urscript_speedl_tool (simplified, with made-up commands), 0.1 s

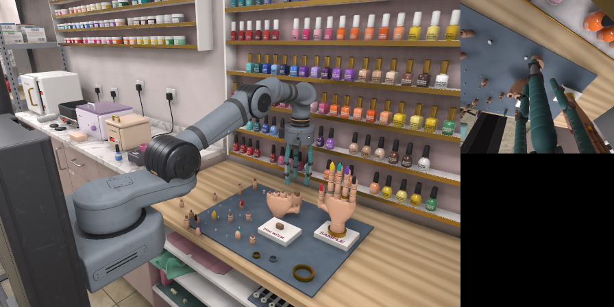R 227 500 1032, -1 100 -1, 90 1 43, 62. Base. Camera 620, -1 36 93, 100 2 0

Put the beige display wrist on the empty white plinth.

speedl(in_tool([0.006, 0.017, 0.064, -0.02, 0.03, -0.03]), a=5)
rq_move(132)
set_base([0.000, 0.000, 0.00])
